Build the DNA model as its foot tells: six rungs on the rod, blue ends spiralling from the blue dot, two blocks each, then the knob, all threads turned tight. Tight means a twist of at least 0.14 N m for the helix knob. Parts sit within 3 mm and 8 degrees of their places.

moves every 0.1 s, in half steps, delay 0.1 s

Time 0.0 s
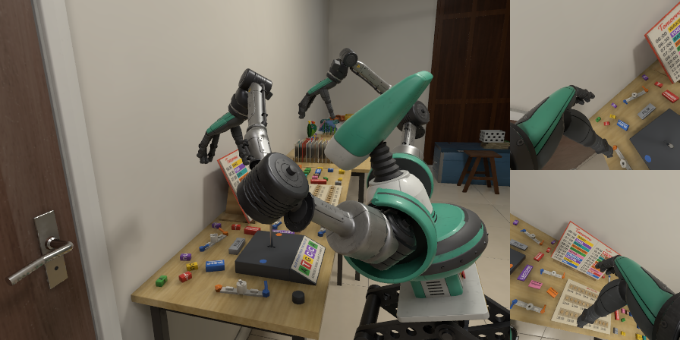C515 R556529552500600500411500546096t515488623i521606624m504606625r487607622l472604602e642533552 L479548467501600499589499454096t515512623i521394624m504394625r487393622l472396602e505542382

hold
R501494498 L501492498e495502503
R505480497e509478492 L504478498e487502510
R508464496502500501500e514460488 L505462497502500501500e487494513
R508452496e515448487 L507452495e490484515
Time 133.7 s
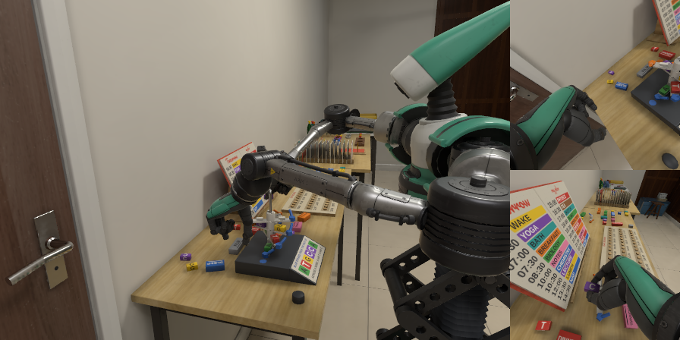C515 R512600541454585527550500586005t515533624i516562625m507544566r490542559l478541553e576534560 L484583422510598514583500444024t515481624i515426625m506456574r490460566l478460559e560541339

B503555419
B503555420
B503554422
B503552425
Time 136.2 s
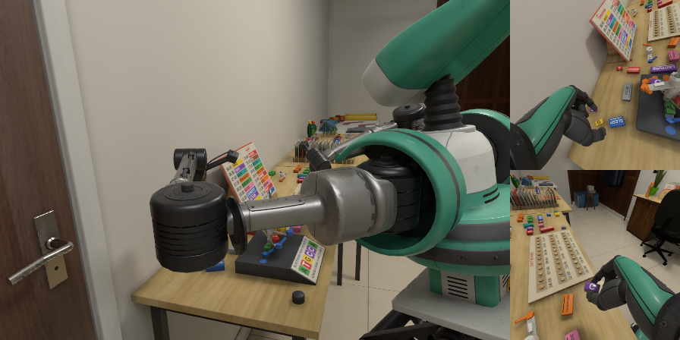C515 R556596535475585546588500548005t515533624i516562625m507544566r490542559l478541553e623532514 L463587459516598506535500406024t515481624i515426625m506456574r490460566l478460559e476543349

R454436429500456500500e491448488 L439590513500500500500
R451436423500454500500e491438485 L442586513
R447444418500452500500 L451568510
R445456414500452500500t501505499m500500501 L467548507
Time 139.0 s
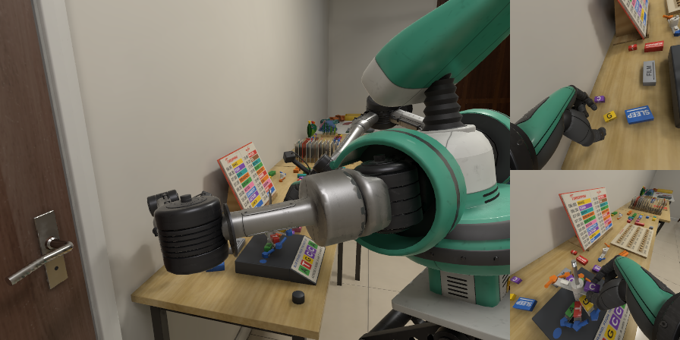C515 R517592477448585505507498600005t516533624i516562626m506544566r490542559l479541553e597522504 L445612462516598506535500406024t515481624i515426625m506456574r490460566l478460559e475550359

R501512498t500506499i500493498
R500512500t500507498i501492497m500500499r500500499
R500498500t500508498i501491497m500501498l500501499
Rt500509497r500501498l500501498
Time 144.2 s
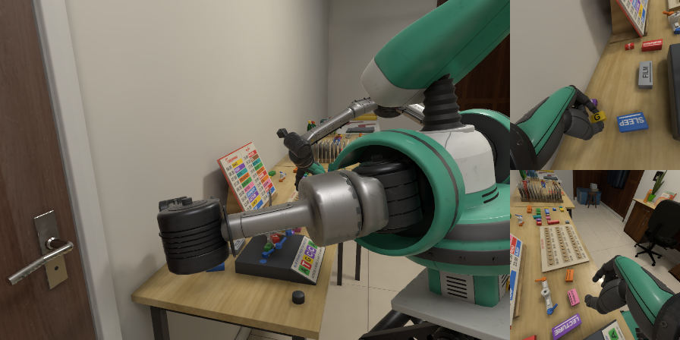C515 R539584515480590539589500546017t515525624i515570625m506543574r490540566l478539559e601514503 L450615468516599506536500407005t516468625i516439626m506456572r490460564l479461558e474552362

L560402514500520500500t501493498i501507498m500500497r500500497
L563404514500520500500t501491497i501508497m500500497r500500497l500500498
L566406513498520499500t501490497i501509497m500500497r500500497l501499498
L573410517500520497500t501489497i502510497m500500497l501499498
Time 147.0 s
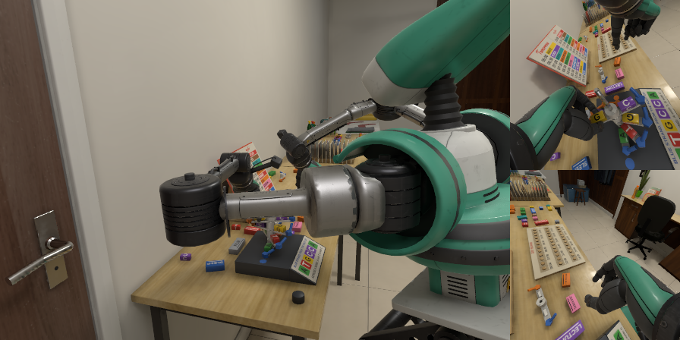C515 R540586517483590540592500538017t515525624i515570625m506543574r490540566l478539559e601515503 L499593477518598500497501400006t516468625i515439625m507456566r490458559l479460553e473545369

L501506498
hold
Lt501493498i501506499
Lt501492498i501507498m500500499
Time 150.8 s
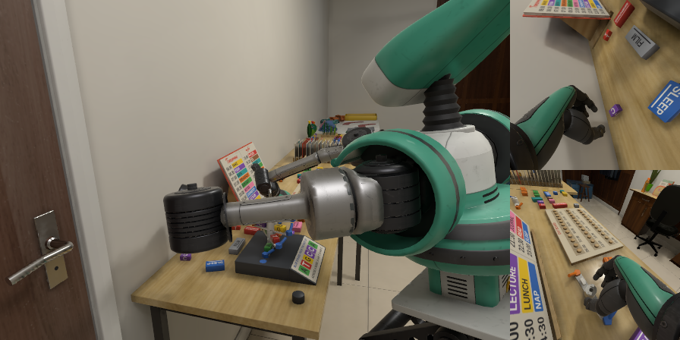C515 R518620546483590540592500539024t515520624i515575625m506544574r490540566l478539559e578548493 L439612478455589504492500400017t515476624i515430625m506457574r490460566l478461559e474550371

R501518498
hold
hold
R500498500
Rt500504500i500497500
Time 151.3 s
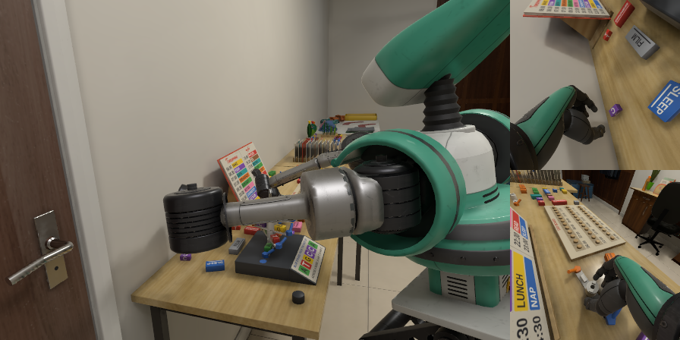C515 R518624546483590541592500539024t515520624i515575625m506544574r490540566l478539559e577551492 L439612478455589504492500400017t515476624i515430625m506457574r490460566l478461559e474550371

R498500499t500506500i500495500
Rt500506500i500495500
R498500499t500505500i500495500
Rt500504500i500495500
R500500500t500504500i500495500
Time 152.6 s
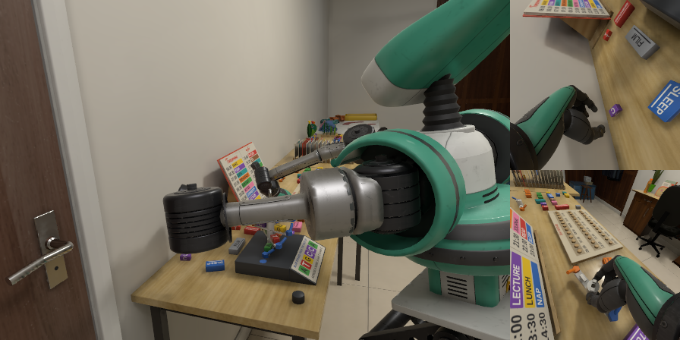C515 R517616543481590540590500543010t515529624i516564625m506544571r491540563l479539557e580544496 L439612478455589504492500400017t515476624i515430625m506457574r490460566l478461559e474550372

R498454458500446500500t502512497m500500497r500500497l500500498e568456543
R494454452500442500500
R495456451500440500500m500500497r499500497l500500498
R494456452500440500500
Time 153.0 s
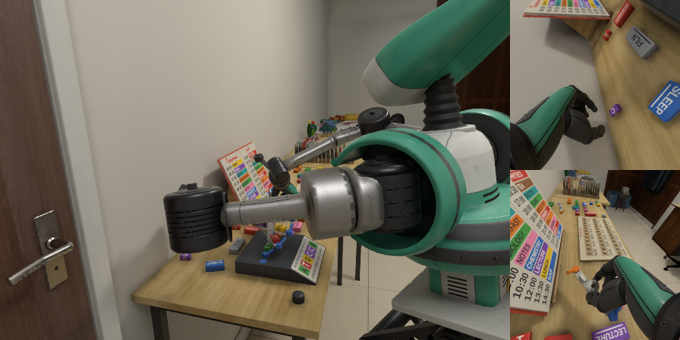C515 R516606534467590530567500574010t515529624i516564625m507544568r491540560l479539555e593533504 L440612478455589504492500400017t515476624i515430625m506457574r490460566l478461559e474550371

R494456452500442500500m500500497r500501498l500501498
R494458452500442500500
R494458452500442500500
R493456454500442500500t502511497m500501498r499501499l500501499
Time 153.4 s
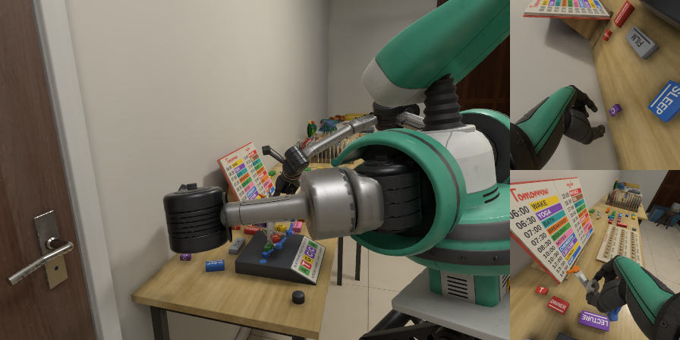C515 R514596523458590513528499596009t515529624i516564625m507544564r490541558l479540552e606525509 L440612478455589504492500400017t515476624i515430625m506457574r490460566l478461559e474550371

R493456454499442502500
R493456454497442500500
R491458453500440500500r500501499l500501499
R490456454500440500500e538484500
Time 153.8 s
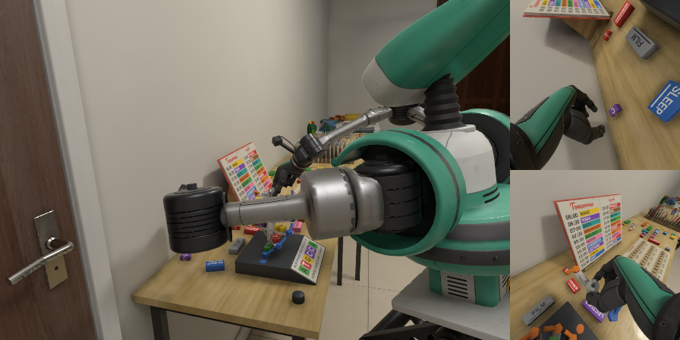C515 R513587512457590493484500599010t515529624i516564625m507545563r490542557l478541552e618520510 L440612478455589504492500400017t515476624i515430625m506457574r490460566l478461559e474550371

R490456454500442500500e534486499
R491456453500442500500e525486497
R491458453500442500500
R490454454499442502500
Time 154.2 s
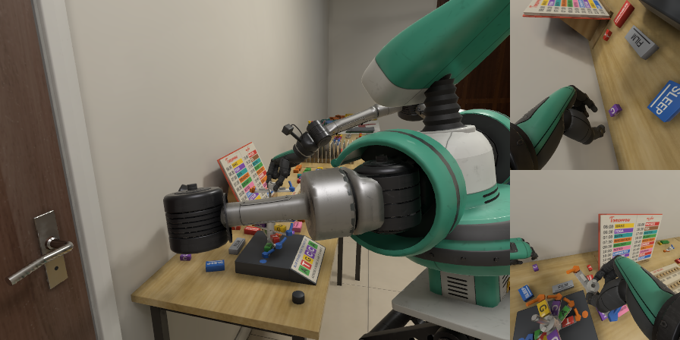C515 R511578501464590475443500582010t515530624i516564625m507545562r490542556l478542551e625517510 L440613478455589504492500400017t515476624i515430625m506457574r490460566l478461559e474550371

R490458454499442502500
R489460453500442500500
R489464453500446500500
R491476460500462500500
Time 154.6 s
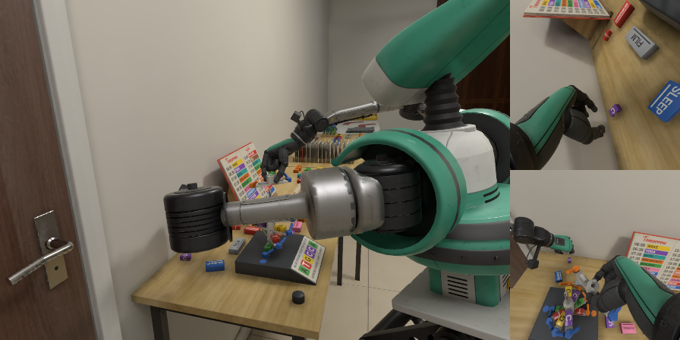C515 R509569490478590462414500550010t515530624i516564625m507545562r490542556l478542551e625518511 L440612478455589504492500400017t515476624i515430625m506457574r490460566l478461559e474550371

R495490468500478500500
R498496480
hold
hold
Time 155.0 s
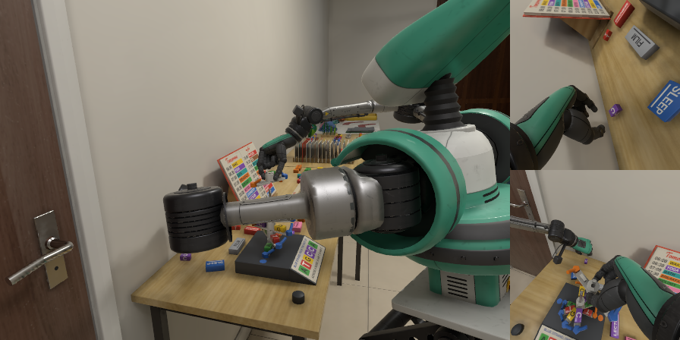C515 R508565483486590459405500532010t515530624i516564625m507545562r490542556l478542551e622520511 L440612478455589504492500400017t515476624i515430625m506457574r490460566l478461559e474550371

hold
R500500497
R501502493500504500500
R501502488500506500500
R500502487500506500500
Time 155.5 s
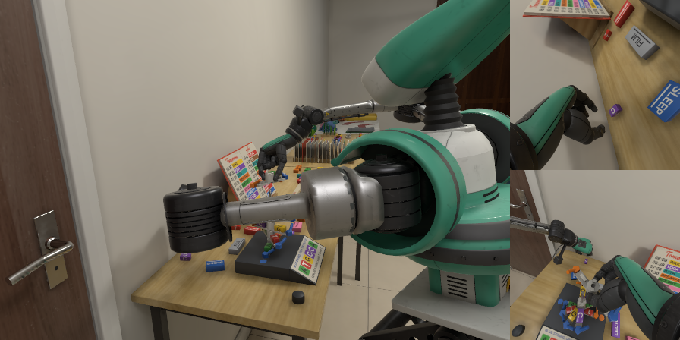C515 R508566482485590459406500534010t515530624i516564625m507545562r490542556l478542551e622520511 L439612478455589504492500400017t515476624i515430625m506457574r490460566l478461559e474550371

R500502487501506498500
R500502487500508497500
R499502489501508498500
R499502489501506498500
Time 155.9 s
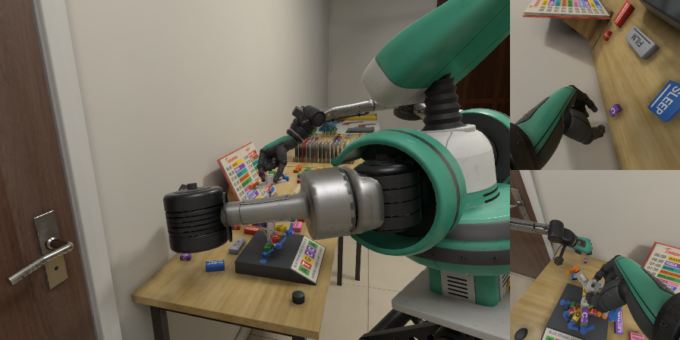C515 R508566479484590460408501539010t515530624i516564625m507545562r490542556l478542551e622517510 L439612478455589504492500400017t515476624i515430625m506457574r490460566l478461559e474550371

R501502488500506500500e498484493
R501504493
R500508497
R500510500
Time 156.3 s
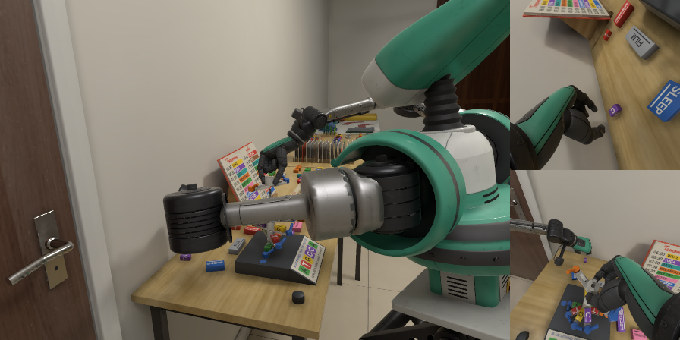C515 R508567477482590461409501542010t515530624i516564625m507545562r490542556l478542551e621515509 L440612478455589504492500400017t515476624i515430625m506457574r490460566l478461559e474550371

R503510500
R501508498
R500510500
R500510500t503511497r500501500
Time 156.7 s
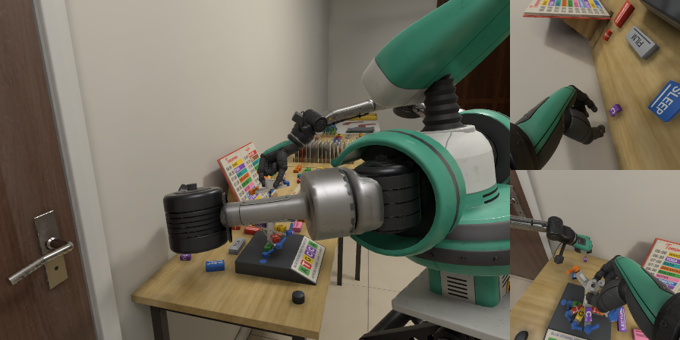C515 R508569477482590461409501542010t515530624i516564625m507545562r490542556l478542551e621516509 L440612478455589504492500400017t515476624i515430625m506457574r490460566l478461559e474550371

R500510500
R500510500
R500510500
R501510498
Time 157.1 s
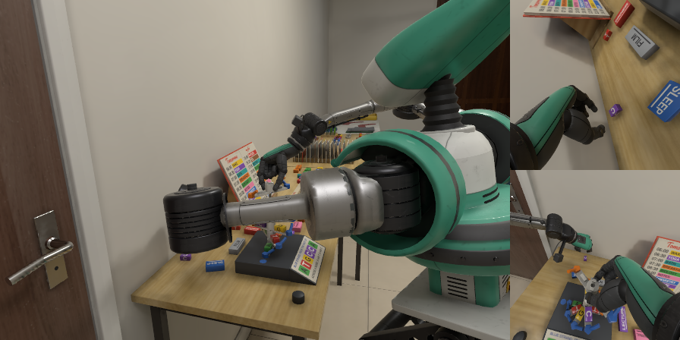C515 R508572477482590461409501542010t517529624i516564625m507545562r490543556l478542551e620516510 L440612478455589504492500400017t515476624i515430625m506457574r490460566l478461559e474550371

R501510498
R500510500
R500510500
hold
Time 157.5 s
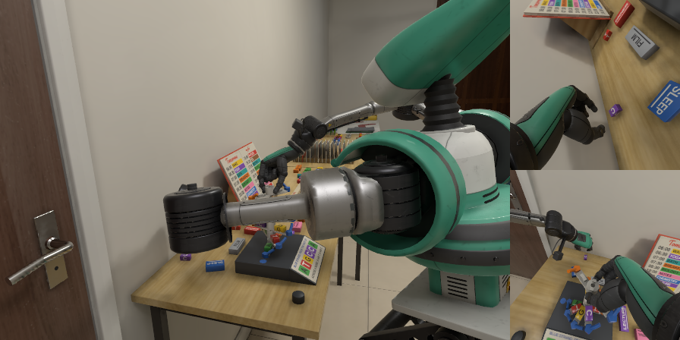C515 R508574477482590461409501542010t517530624i516564625m507545562r490543556l478542551e620517510 L440612478455589504492500400017t515476624i515430625m506457574r490460566l478461559e474550371

hold
hold
R500518500499496502500
R500536500500492503500
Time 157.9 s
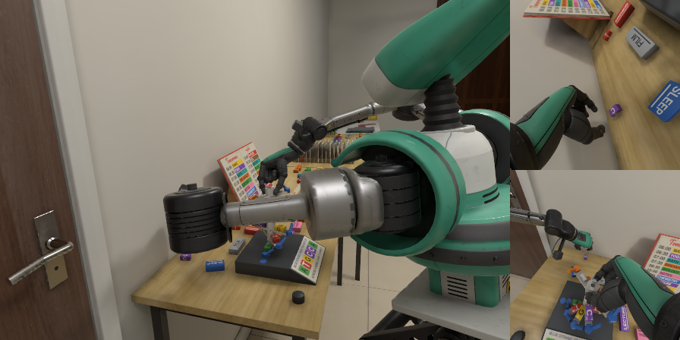C515 R508575477482590461409500542010t516530624i516564625m507545562r490543556l478542551e620518510 L440612478455589504492500400017t515476624i515430625m506457574r490460566l478461559e474550371

R500546500500494503500t500511497
R500544500500496503500
R502536501e494506501
R502524501e494502501
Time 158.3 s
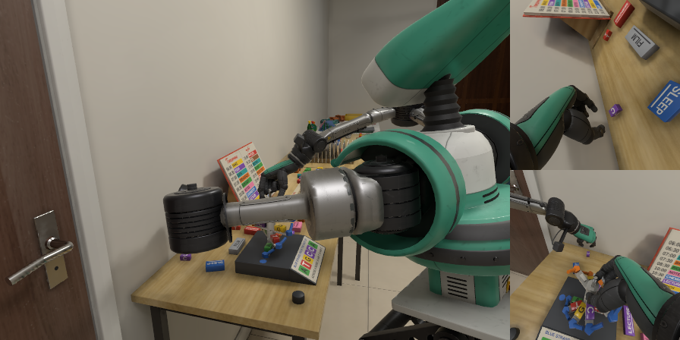C515 R508585477483590460407499538010t516530624i516564625m507545562r490543556l478542551e619522511 L440612478455589504492500400017t515476624i515430625m506457574r490460566l478461559e474550371

R500512500
hold
hold
R500498500t501508498i501492498 L504516508
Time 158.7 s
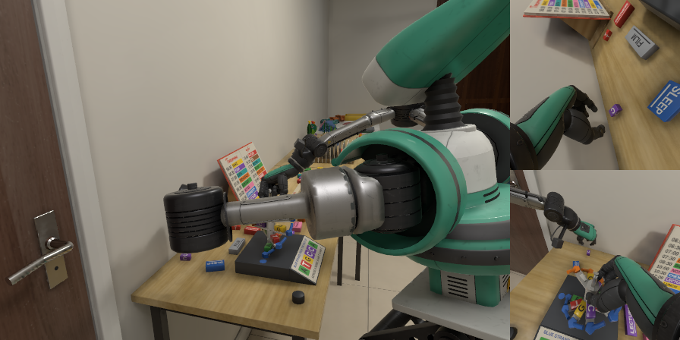C515 R508587477482590460407499538010t516530624i516564625m507545562r490543556l478542551e619523511 L440612478455589504492500400017t515476624i515430625m506457574r490460566l478461559e474550371

Rt500503499i500497499 L509534517500504500500
Rt500499500i500501500 L509546517
Rt500499500i500501500 L507548513500504500500
Rt500498500i500502500 L502540507
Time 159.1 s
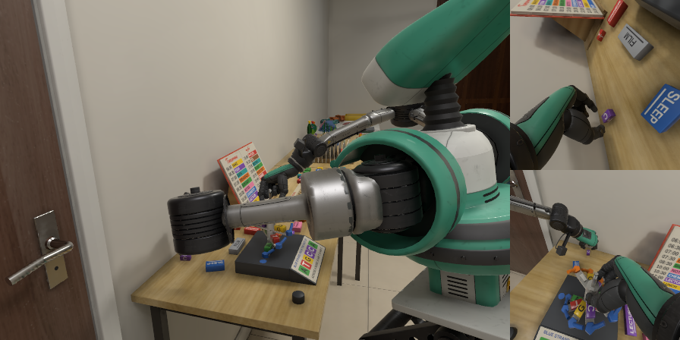C515 R508587478483590460407499538012t515528624i515566625m507545562r490543556l478542551e619523511 L441620481455589504490500401017t515476624i515430625m506457574r490460566l478461559e474552375

R502494501t500498500i500502500 L502530501
R505476509t500494500i500506500m500500502r500499501l500499501 L501516498
R510456520t500493500i500506500m500499506r500500503
R513444525i500505500m500498507r500499504l500499504
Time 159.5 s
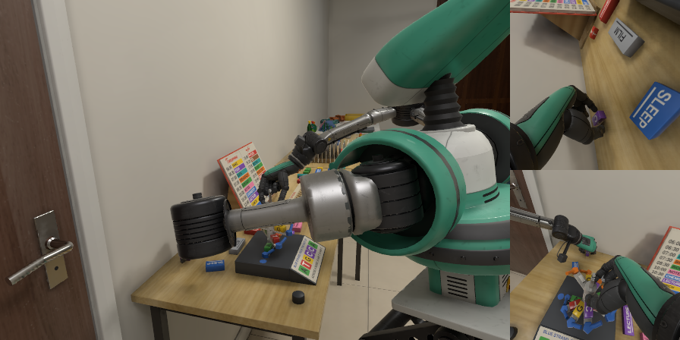C515 R509583479482590460407499538018t515524624i515570625m507545564r490543557l478542551e620522511 L441626481455589505489500401017t515476624i515430625m506457574r490460566l478461559e475555377

R511448524t500497500m500499507r500497505l501497505
R506468515m500500506r500498506l501498506
R500488503i500501500
R500498500r500501503l500501503
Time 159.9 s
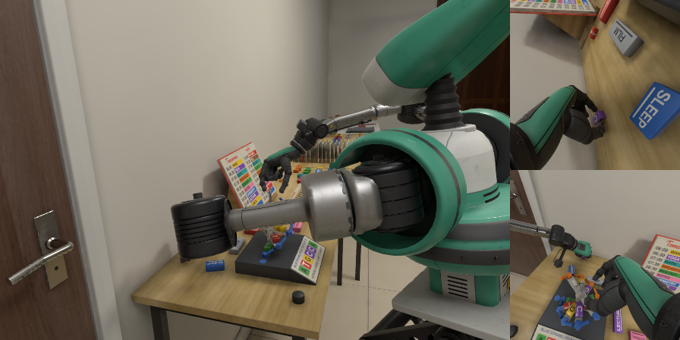C515 R511575483482590460407499538023t515520624i515574625m507543573r490540563l478539557e624521511 L441626481455589505489500401017t515476624i515430625m506457574r490460566l478461559e475556377

Rt500499500r500500502l501500502
hold
hold
R516494512 L499500502t500495500i500506500
R533486529
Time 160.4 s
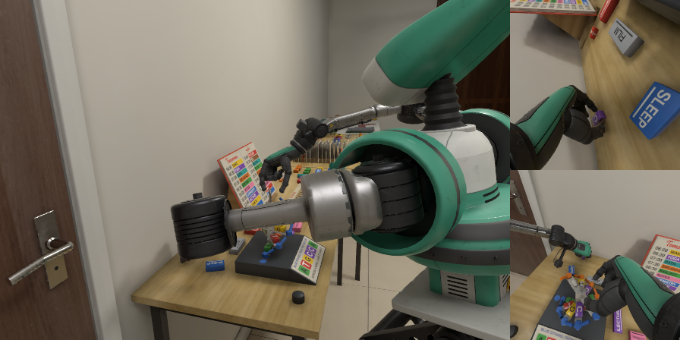C515 R511575483483590460407499538025t515519624i515574625m507543574r490540566l479539560e624521511 L441626481455589505489500401017t515475624i515431626m506457574r490460566l478461559e475555377

R551478542 Li500506500
R565474553e571506497 L500502500t501495500i501506500
R573470562500500497500e576508494 Li501506500
R575468564 Lt500496500i501507500
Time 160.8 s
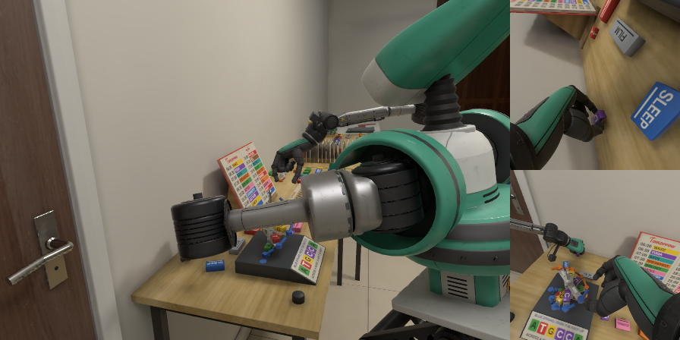C515 R523570494482590460408499538025t515519624i515574625m507543574r490540566l479539560e637522512 L441626482455589505489500401008t515470624i515437626m506457574r490460566l478461559e475556377

R569468562 Lt500499500i501505499
R562474557 L500498500t500495499i501507498m500500499
R549478544 L503476500t501490497i502510496m500500497r500500497l501500498
R535486530 L511448499t501488496i501510496e494474488
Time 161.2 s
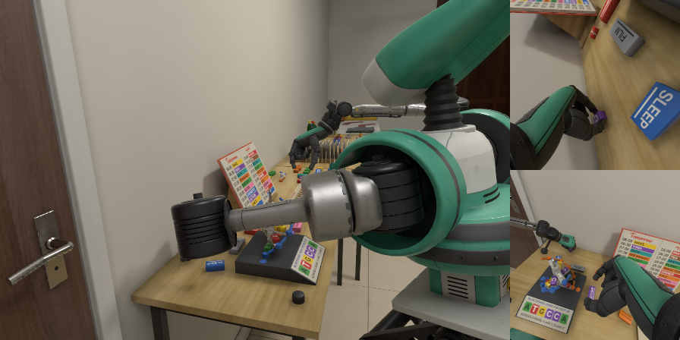C515 R537564507483590460408500538025t515519624i515574625m507543574r490540566l479539560e651527510 L441625482455589505489500401006t515469625i516440626m506456574r490460566l478461559e475556377

R517492514 L534424499t501492498i501506498m500500497r500500497l501499497e493464479
R506496502 L558412500t501495499i501505499m500500497r500500497e494466478
L577410502t501494498m500500497l500500498e496468482
L587412502500500500500t501493498i501507498m500500497r500500497l500500498e497470488
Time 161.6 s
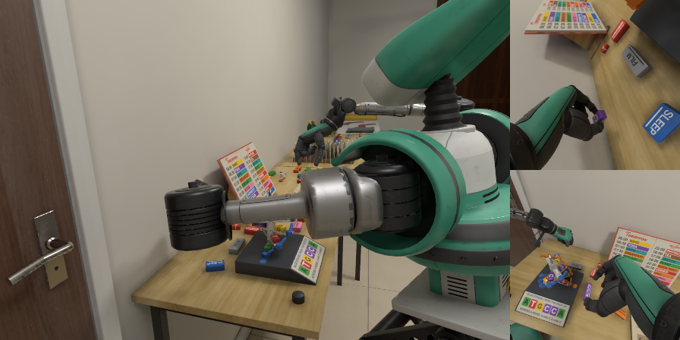C515 R541562509483590460407500538025t515519624i515574625m507543574r490540566l479539560e655528509 L450608482455589505489500401006t515469624i516439626m507456570r490460561l479460556e474549373

L590414502t501492497i501509497m500500497l500500498e498470496
L591416500t501491498i501510497m500500497r500499497l500499498
L591414500t501489497i501510497m500500497l500499498
R500500500 L593414502501498498500t501488497i502511497m500500497l500499498
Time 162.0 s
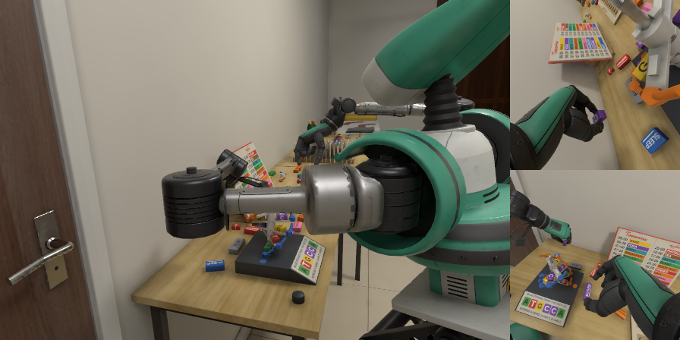C515 R541562509484590460407500538025t515519624i515574625m507543574r490540566l479539560e655528509 L470590482454589505489500401005t515468624i516440626m507456566r491459558l479460553e473543372

L590418502501486498500i502511496r499499498
L589420504498472499500i502512496m500499498l500499499e510454556
L589418506498464499500r499499499
L592418506500460497500
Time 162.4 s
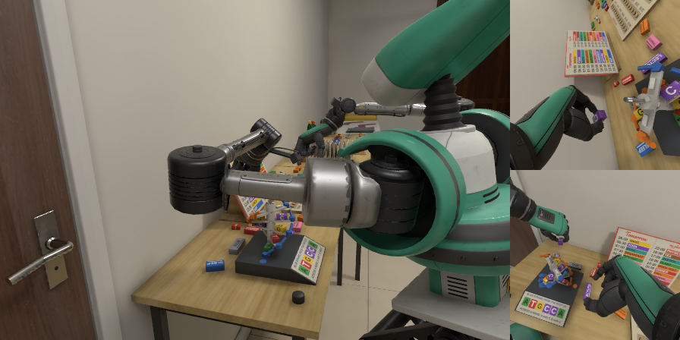C515 R540562509484590460407500538025t515519624i515574625m507543574r490540566l479539560e655528509 L489572482454589499503500400005t515468624i516440626m507455563r490458556l478458551e475536379

L596420504500460497500
L597432503498460499500
L586484504498460499500e550464585
L568542505498460499500e543490572
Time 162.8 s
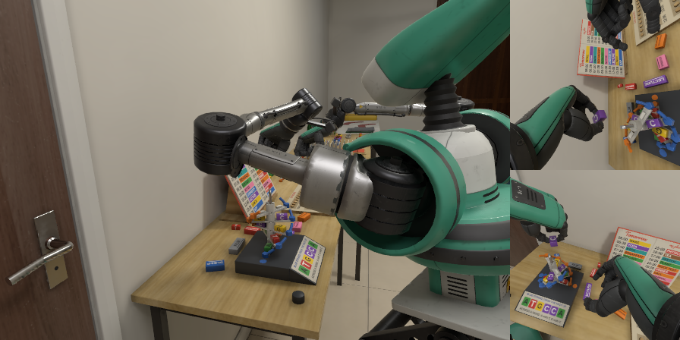C515 R541562509484590460407500538025t515519624i515574625m507543574r490540566l479539560e655528509 L510557482457589486533500405005t515468624i516440626m507455563r490458556l478458551e482525398

L538582504500462500500e537500557
L513598503500468500500e523512539
L500580500500480500500
L500560500t501490497i501509497r500499499
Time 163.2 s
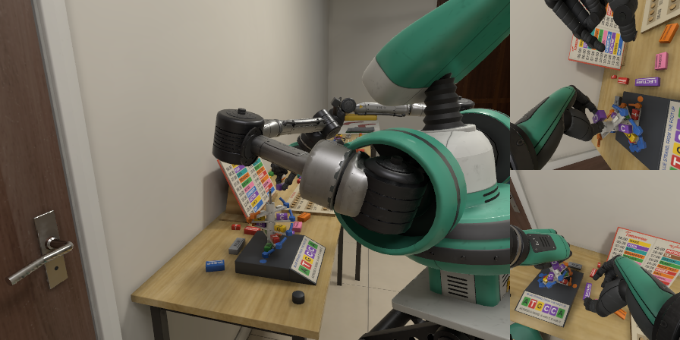C515 R541562510484590460407500538025t515519624i515574625m507543574r490540566l479539560e655528509 L517575483462589475556500417005t515468624i516440626m507455563r490458556l478458551e490524411

L500530500t501491498i501508498
Lt501495499i501505499m500500501r500499500
L501500498m500501502r500500502l501501501
Lm500501503r500501502l501501502
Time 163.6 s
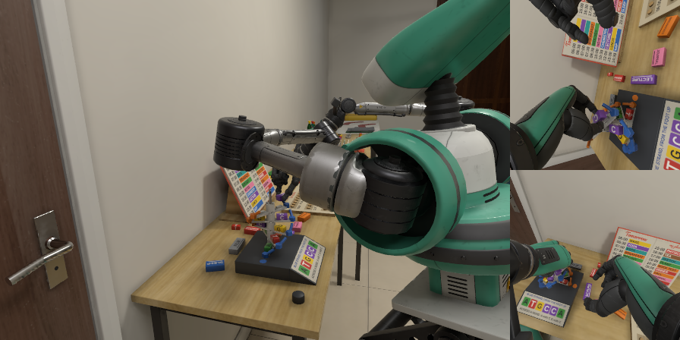C515 R541562509483590460407500538025t515519624i515574625m507543574r490540566l479539560e655528509 L516580483462589474557500418006t515468624i516439626m507455563r490457556l478458551e490527413

Lr500501502
hold
L498500499
L494502498
L491502495499500502500
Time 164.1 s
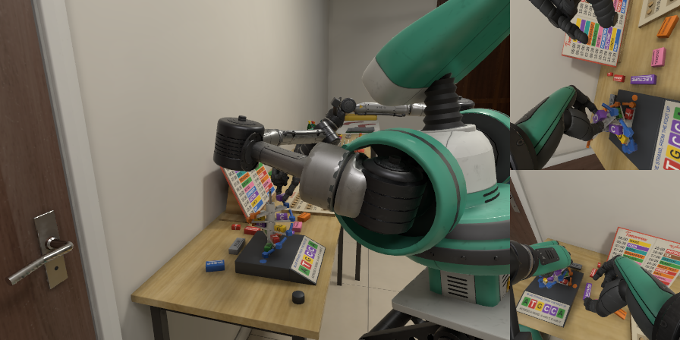C515 R541562510483590460408500538025t515519624i515574625m507543574r490540566l479539560e655528509 L516581483462589474557500418006t516468624i516439626m507456566r490458558l479459553e490528413

L489502494
L491504495498500503500
L492504494
L495504496
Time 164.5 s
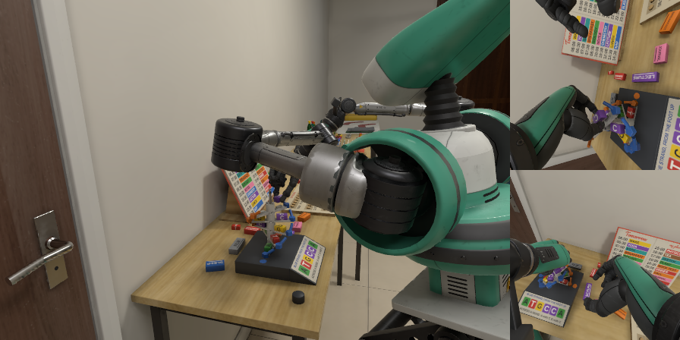C515 R540562509483590460408500538025t515519624i515574625m507543574r490540566l479539560e655528509 L514581482461588473557500418006t516468624i516439626m507456566r490458558l479459553e489528412

L498508499
L500510500
L500508500
L500508500
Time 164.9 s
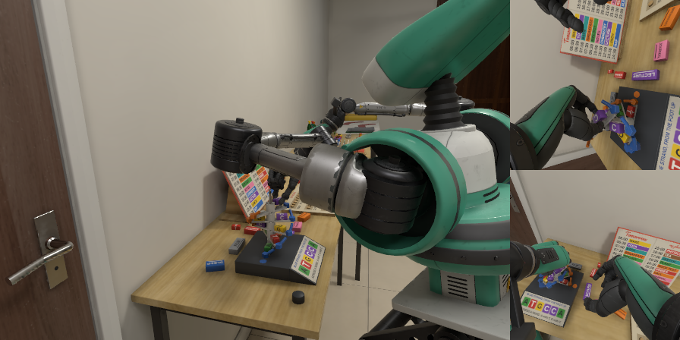C515 R541562509483590460408500538025t515519624i515574625m507543574r490540566l479539560e655528509 L514583481461588473557500418006t516468624i516439626m507456566r490458558l479459553e489529411

L501508498
L501508498
L500508500
L500508500
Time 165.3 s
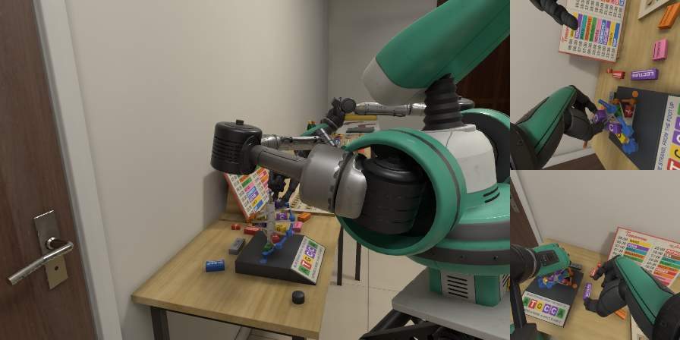C515 R541562509483590460408500538025t515519624i515574625m507543574r490540566l479539560e655528509 L514585481461588473557500418006t516468624i516439626m507456566r490458558l479459553e489530411

L500508500
hold
hold
R519480492 Lt501495499i500505499m500500501r500500501l500500501
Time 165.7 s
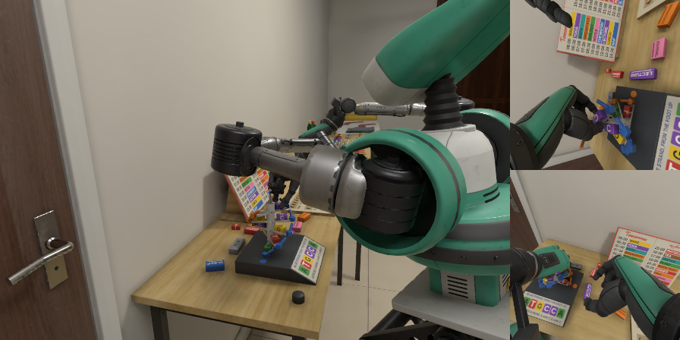C515 R541562509483590460408500538025t515519624i515574625m507543574r490540566l479539560e655528509 L514587481461588473557500418006t516468624i516439626m507456566r490458558l479459553e489530412

R539458482 L500498500t500498499i500502499
R565442472 Lt500501500i500499500m500500499r500500499l500500499
R587440464 Lt500501500i500499500m500500499r500500499l500500499
R605462458 Lt500502500i500498500
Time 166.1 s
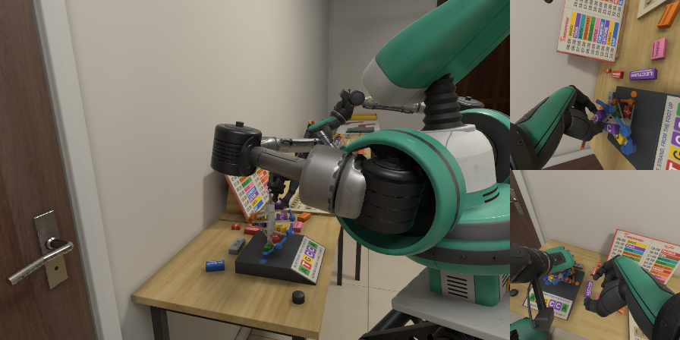C515 R549555506483590460408500538025t515519624i515574625m507543574r490540566l479539560e662529506 L514586481461588473557500418007t516469624i516439626m507456566r490458559l478459554e489530412

R611494452 Lt500502500i500498500
R605530458 Lt500504500i500495500m500500501r500500501l501500501
R590556464 L502496501t500506500i500493500m500501503r500502503l500500502
R566556471e552560437 L511482506t499504500i499494499m500502504r500502504
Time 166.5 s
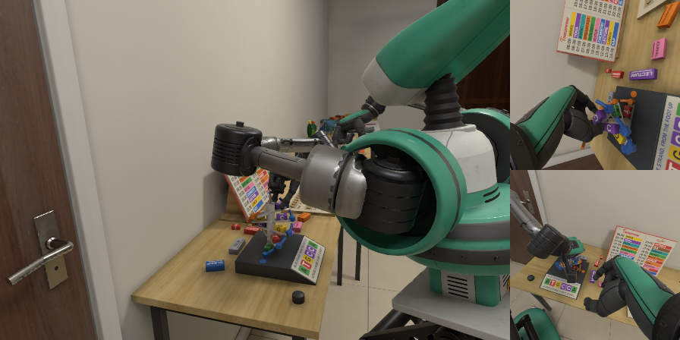C515 R571553497482590460408499539025t515519624i515574625m507543574r490540566l479539560e681539494 L514586481461588473557500418011t516472624i516436626m507456566r490458558l478459553e489530412

R544544479e534546453 L519466512500498500500i499497499m500502504r500502503
R523524490e516524477 L520448516502490497500m499499505r500500502l501502503e523464516
L519438515503480492500r500500502l501502504e527448514
L511442509506478492500m500499503r500500502e521460509
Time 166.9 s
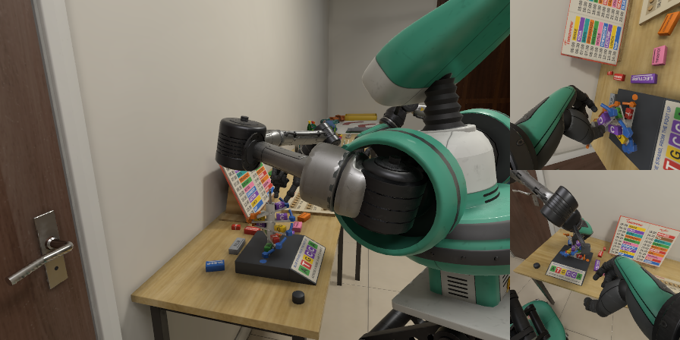C515 R582562493483590460408500538025t515519624i515574625m507543574r490540566l479539560e690549484 L517580483463588472560500420017t515476624i515430625m507458571r490460562l478460555e492526414

L505454504505482494500i500501500r500500502e513468503
L500474500502490497500m500500501r500500502l500500501e508480499
L500488500e504488498
Lr500499501
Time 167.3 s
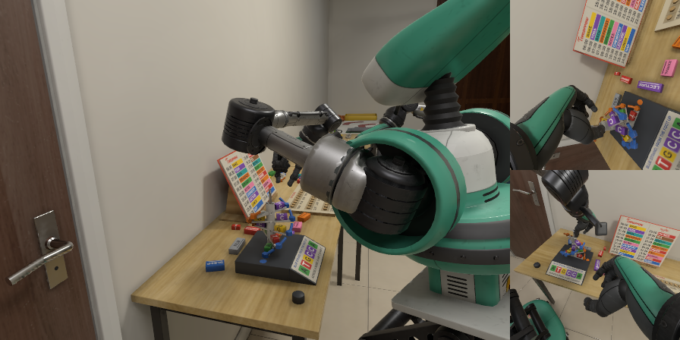C515 R582562493483590460407500538025t515519624i515574625m507543574r490540566l479539560e689549484 L519569485470591471570500428017t515476624i515430625m507457574r490460565l479461559e495519415

hold
hold
hold
B501499500
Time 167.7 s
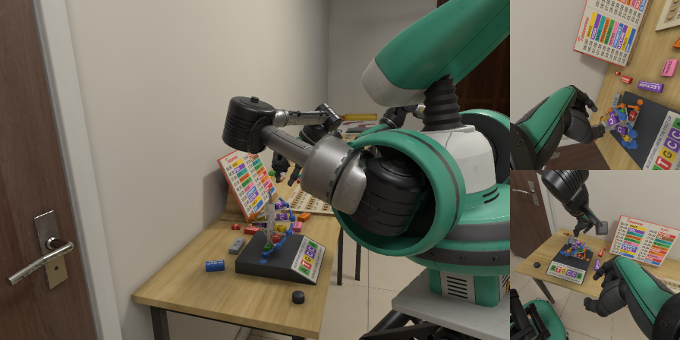C515 R582562493483590459407500538025t515519624i515574625m507543574r490540566l479539560e689549484 L519570485470591471570500428017t515476624i515430625m506457574r490460566l478461559e495519415

B502496500
B505491500
B508486500
B510482500
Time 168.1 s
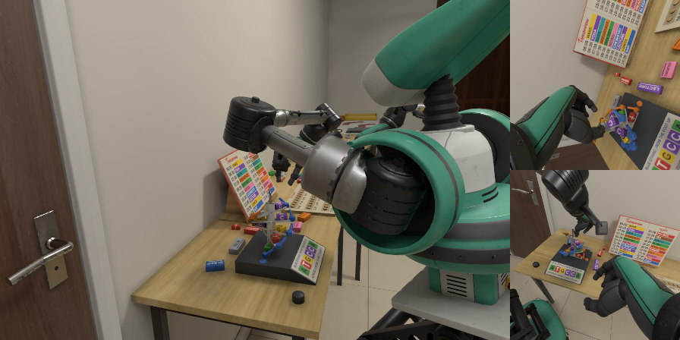C515 R583562495483590460407500538025t515519624i515574625m507543574r490540566l479539560e690549486 L520569487470591471570500428017t515476624i515430625m506457574r490460566l478461559e496519417

B512478500
B515473500
B518469500
B520465500
